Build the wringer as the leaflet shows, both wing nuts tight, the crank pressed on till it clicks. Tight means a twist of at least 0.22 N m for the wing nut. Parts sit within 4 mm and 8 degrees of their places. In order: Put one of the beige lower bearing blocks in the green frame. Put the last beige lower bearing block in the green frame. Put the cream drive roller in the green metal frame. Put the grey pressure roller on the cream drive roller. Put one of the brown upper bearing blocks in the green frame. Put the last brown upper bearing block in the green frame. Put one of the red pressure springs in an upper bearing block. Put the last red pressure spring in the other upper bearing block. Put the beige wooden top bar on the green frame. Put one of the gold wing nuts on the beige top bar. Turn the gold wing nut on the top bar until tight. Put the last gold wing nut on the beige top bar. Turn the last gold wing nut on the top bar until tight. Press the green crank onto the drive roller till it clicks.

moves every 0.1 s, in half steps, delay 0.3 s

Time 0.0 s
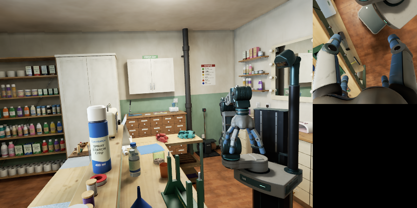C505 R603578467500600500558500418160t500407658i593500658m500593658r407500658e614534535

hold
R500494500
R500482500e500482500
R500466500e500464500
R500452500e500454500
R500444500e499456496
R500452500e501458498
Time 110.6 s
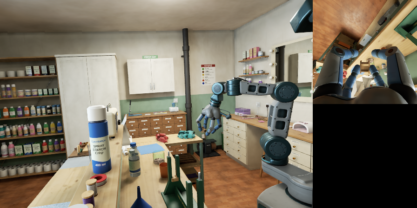C505 R570566510475593527403474498050t500462658i538500657m500531658r469500659e650513463

R495500490497506501500
R488500479494512504500
R475502460489524507500
R464502444484534511500
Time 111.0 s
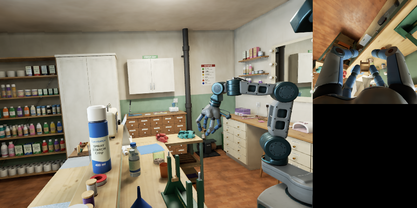C505 R570566510475593527403474498050t500462658i538500657m500531658r469500659e650513463

R448502428478542514500
R441502417477548513500
R441502413475552513500
R441502411473554512500
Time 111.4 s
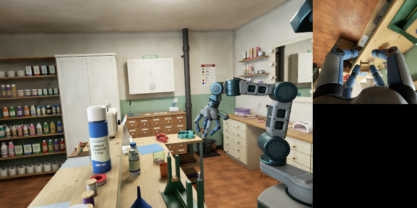C505 R565567502474594524406470516050t500462658i538500657m500531658r469500659e648513463

R446500408473552512500
R449502405475550513500
R455502403475550511500
R460502400473550510500
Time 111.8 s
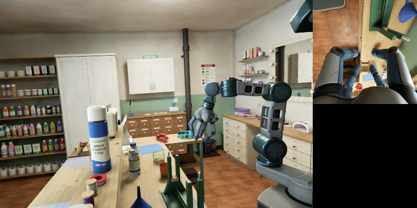C505 R553567484473595517422468554050t500462658i538500657m500531658r469500659e639513462

R465500398472552509500
R470502395472552508500
R477502393473552506500
R480502394471552505500
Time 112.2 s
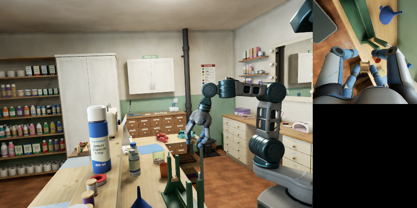C505 R543568464471595510451476583050t500462658i538500657m500531658r469500659e632513460

R482500395469554504500
R482502397469554504500
R475504397470554503500
R470504399470552501500
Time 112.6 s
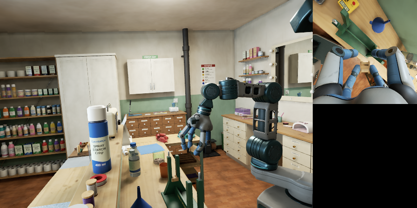C505 R537568441469595503487493599050t500462658i538500657m500531658r469500659e626513456

R470506412473546499500
R473508430477538501500
R480508451483528501500
R489506471489518501500
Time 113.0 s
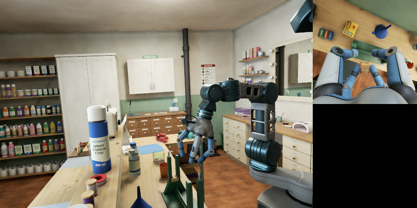C505 R532569419467594495526514595050t500462658i538500657m500531658r469500659e618513451

R494502487
hold
hold
hold
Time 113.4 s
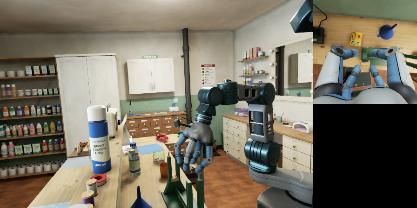C505 R527571407466594491546525585050t500462658i538500657m500531658r469500659e613513447

hold
hold
R501500503
hold
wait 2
